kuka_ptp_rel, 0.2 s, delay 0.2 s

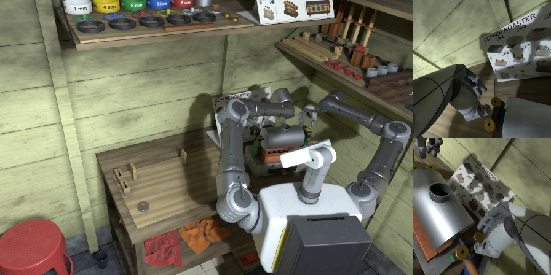R joints 92 69 -83 87 101 -51 6, 765 -312 247, 0 0 -100, 85 52 0, 32, tips 15 27 134, 26 74 136, 7 75 135, -11 44 71. L joints 113 22 -96 74 88 -96 122, 731 -18 269, -1 0 -100, -62 -78 0, 31, tips 15 -27 134, 26 -74 135, 7 -75 135, -11 -43 71. Torso joints 649. Base. Camera -679 480 1202, 81 -14 -58, -12 -99 7

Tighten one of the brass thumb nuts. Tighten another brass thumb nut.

R: PTP_REL {A1 -0.34, A2 -0.29, A3 0.81, A4 -0.94, A5 1.31, A6 -0.77, A7 -2.64}
R: GRIP(31.8)
L: PTP_REL {A1 0.53, A2 -0.51, A3 -1.36, A4 -0.34, A5 0.96, A6 1.08, A7 0.17}
L: GRIP(31.9)
